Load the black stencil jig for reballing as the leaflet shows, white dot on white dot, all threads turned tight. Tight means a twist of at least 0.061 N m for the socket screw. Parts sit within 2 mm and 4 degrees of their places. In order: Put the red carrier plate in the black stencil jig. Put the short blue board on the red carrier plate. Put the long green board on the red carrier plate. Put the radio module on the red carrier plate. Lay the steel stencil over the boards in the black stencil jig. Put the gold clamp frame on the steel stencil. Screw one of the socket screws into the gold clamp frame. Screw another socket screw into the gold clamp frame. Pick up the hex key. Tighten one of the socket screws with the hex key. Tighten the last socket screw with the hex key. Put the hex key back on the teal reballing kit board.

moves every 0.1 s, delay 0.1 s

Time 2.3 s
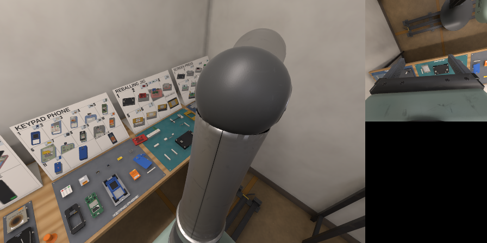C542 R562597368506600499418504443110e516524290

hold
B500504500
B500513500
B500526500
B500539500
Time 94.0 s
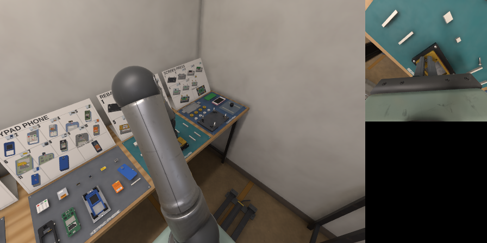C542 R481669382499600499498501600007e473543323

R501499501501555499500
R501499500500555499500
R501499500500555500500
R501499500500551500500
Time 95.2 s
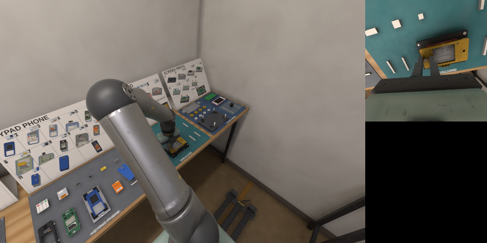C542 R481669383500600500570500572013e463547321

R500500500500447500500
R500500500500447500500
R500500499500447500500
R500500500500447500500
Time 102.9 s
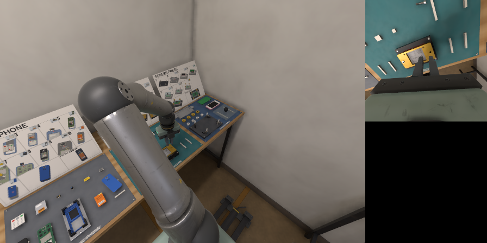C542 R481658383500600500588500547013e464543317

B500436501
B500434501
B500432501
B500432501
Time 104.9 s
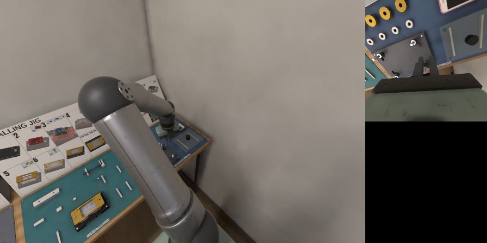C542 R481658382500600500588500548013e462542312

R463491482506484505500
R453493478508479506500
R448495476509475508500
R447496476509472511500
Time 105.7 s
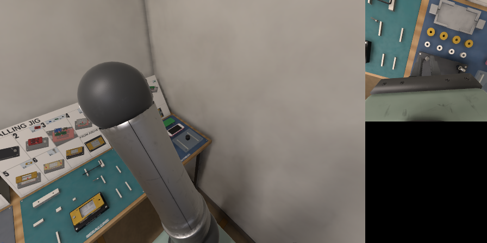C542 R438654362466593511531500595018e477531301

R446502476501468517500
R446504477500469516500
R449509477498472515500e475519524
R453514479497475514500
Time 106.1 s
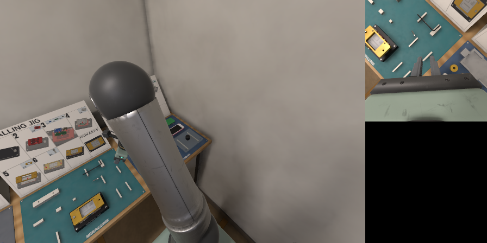C542 R415656351444582491483500599018e471536309

R458522481496479511500
R465527484496484508500
R471526488497488506500
R479521491498492504500
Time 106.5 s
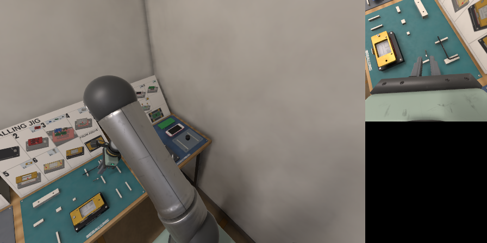C542 R397666343439573469455500589018e459549320

R489512495499496503500
hold
hold
hold
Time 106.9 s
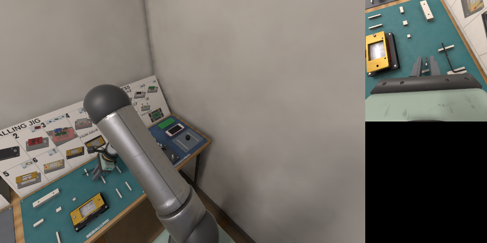C542 R393670341438571465450500587018e457552322

R500506500
R500512500500501500500
R500513500
R501510500
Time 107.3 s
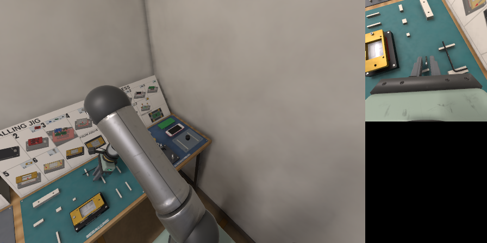C542 R393673341438570465451500587018e456554324

R500506500
R500503500
R500501500
hold
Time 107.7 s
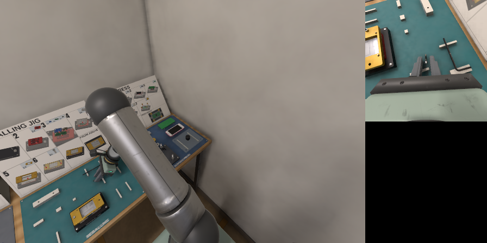C542 R393676341438571466451500587018e455555325

R500500500500500500482
hold
hold
hold
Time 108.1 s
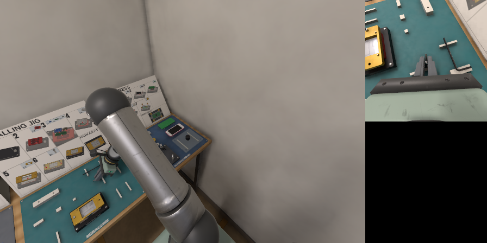C542 R393676341438571466451500587007e455555325

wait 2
R500497500
R500494499500499499500
R504485495504494493500
R507476490508489487500
R510473485513483482500
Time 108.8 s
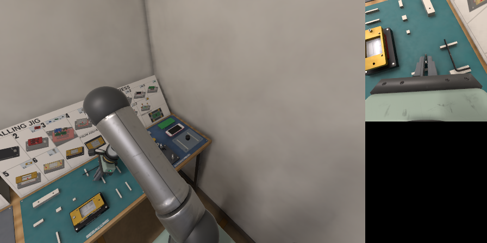C542 R394671340445576465446500584007e456549317

R511476483518478478500
R511482482523476477500
R510490482526476478500e489491442
R510495483528476481500e490495441
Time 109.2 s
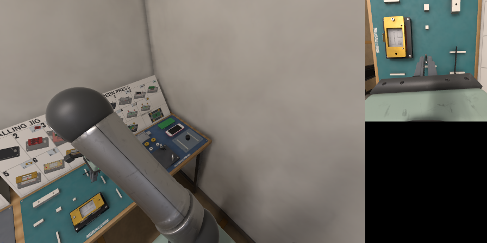C542 R399662332482596479421499562007e453542294

R510497482529476483500e493497440
R510498481529477487500e497499439
R510499481529477489500e501501440
R512502480528478492500e504504440
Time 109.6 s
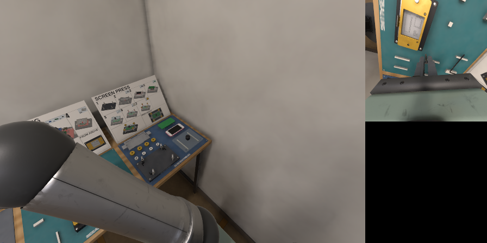C542 R404660324505598520404499530007e453541268

R512504480528480495500e505508440
R512506481525482497500e505515438
R511508483520485499500
R507506489513490500500
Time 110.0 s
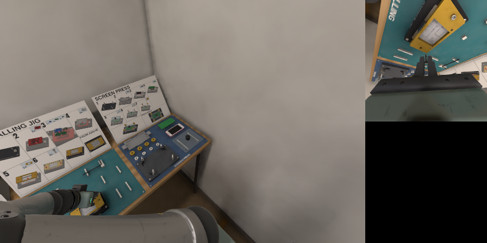C542 R409662316500583556400500500007e455547241

R503502495
R501501500501499500500
hold
hold
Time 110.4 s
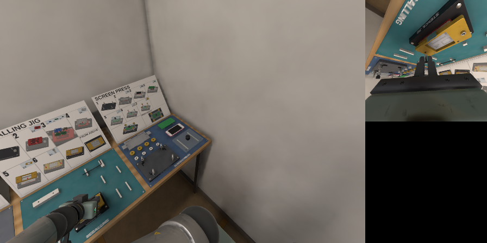C542 R410663314496578563400499494007e456549236

R500502500
R501503500
R501504500
R500504500
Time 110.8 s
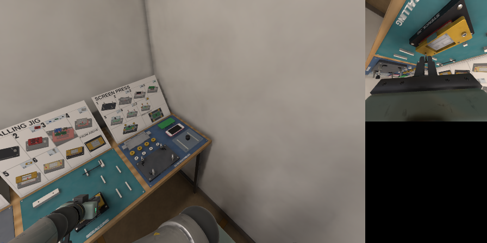C542 R411664314496578563400500494007e455550235

R500503500
R500503500
R500504500
R500505500
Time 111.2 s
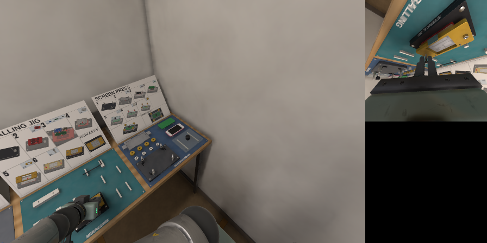C542 R411666314496578563400500494007e454551235

R500504500
hold
hold
R500500500499499499500
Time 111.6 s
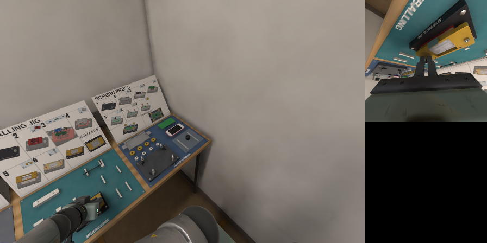C542 R411667314496578563400500494007e453552234

R501501500491491498500
R501502499482482497500
R502501499479479496500e516461576
R501500499482481495500
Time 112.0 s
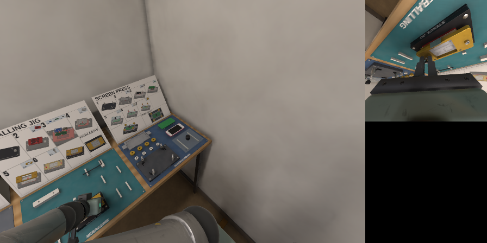C542 R411668313489588547403501476007e457540256

R501499499485483494500e514481563
R501499500485484494500e513488555
R501500500485483492500
R501500500484481489500e505500546
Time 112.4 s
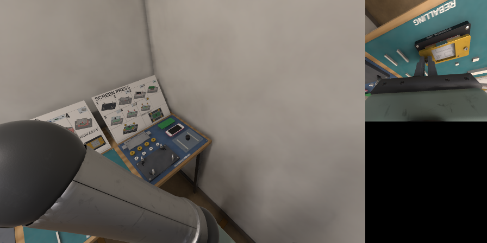C542 R411668314488597522413501451007e462535281

R501500500483479488500
R502501500487469490500
R503502502494455495500
R502502503499447499500
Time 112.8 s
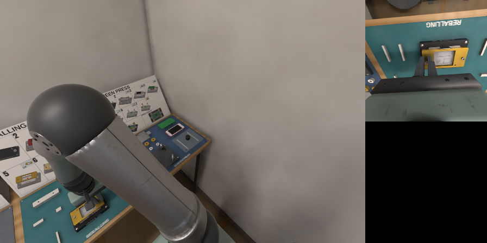C542 R412668313500600500442500419007e463536296

R502501503500444500500
R501500504500444500500
R500500504500444500500
R498500503501444500500
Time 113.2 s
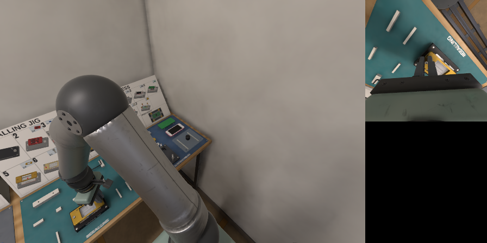C542 R412668315500600499523499403008e465537304

R498500503501444500500
R498500502500444500500
R497500502500444500500e504504515
R497500501500444500500
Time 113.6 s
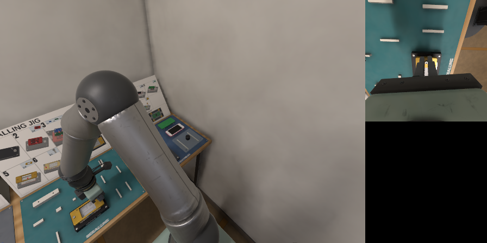C542 R411668316500600500589500454008e467539311

R497500500500444500500
R497500499499444500500
R497500499500444500500
R498500498500444500500
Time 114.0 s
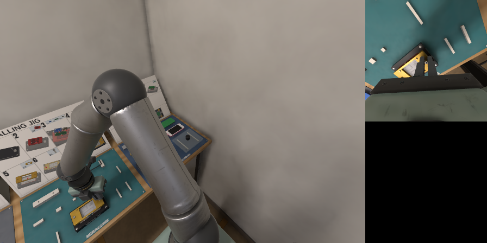C542 R410668316501600500592499538008e470542319

R498500498500445500500
R499501499499468500500
R500503501499504500500
R502503502500532500500
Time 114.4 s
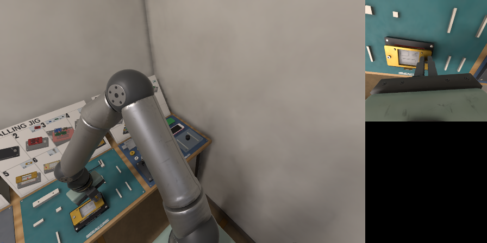C542 R409668316500600500556500583007e471544324

R503503502501549500500
R502503502501541500500
R501503501500519500500
R501503501500506500500
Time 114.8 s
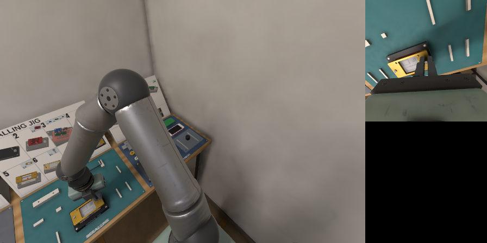C542 R410668316500600500591500542007e469542319

hold
hold
R501503501500516500500
R503503501500539500500
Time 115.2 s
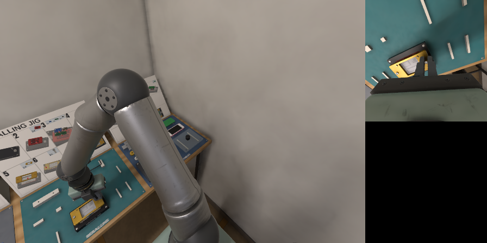C542 R410668316500600500593500537007e469541318

R504503500500554499500
R504503500500558499500
R504503499501558499500
R504503498501559499500
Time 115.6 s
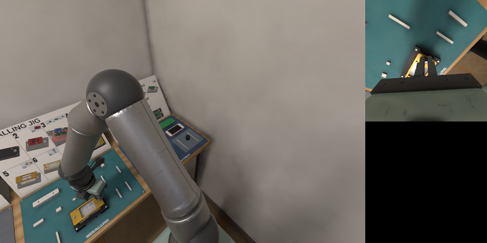C542 R411668316500600499592500460007e467538310

R503503498500559500500
R503503497500558500500
R502503497500558499500
R501503497500558499500
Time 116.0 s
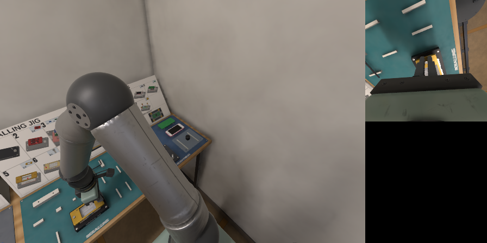C542 R412668315499600500527500404007e464537301

R500503497500559500500
R499503497500559500500
R499503497499558500500
R498503498499558500500
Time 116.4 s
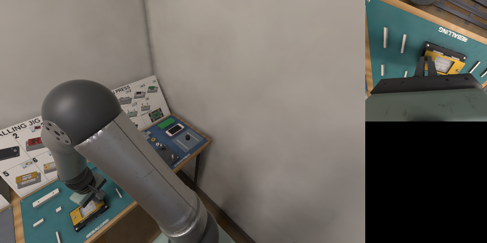C542 R412668314500600500443500418007e462536294

R498503498500559500500
R497503499500559500500
R497503500500559500500
R497503500500559500500
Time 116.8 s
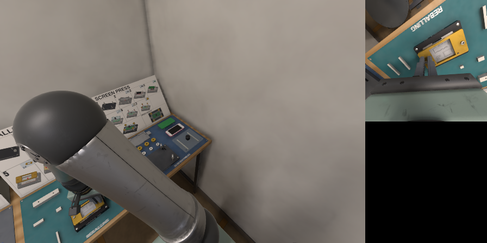C542 R410668313500600500400500492007e458537286

R497503501500558500500
R497502502500558500500
R498502503500559500500
R498502503500559500500
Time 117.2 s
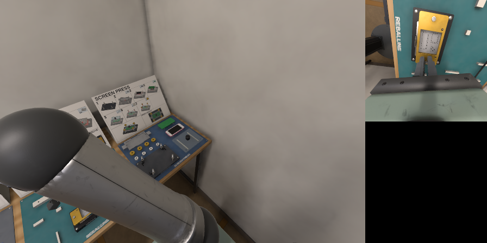C542 R409668313500600500430500572007e454539279

R499502504500558500500
R500502504501558500500
R500502503501543500500
R500502502501519500500
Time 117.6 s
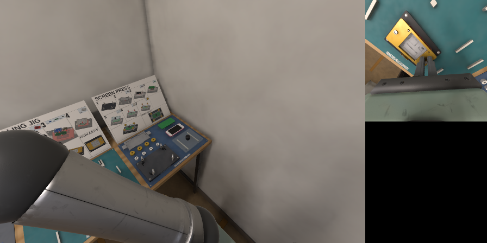C542 R409668315500600500507500600007e451542272

hold
R500502501500502500500
hold
R500502501500501500510
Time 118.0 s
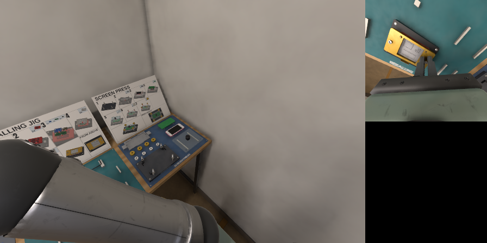C542 R409668315500600500516500599007e450542272

R500502501501486501506
R500502500500463501500
R501500500500449500500
R502499500500445500500
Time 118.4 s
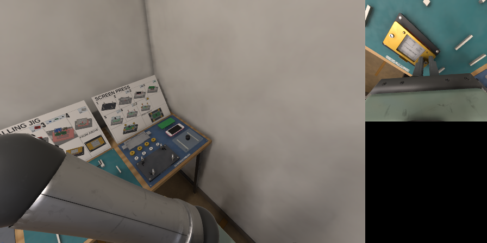C542 R409669315500600500479500598013e452541276

R503499500500445500500
R504499500500446500500
R503500500500445500500
R501500500500445500500
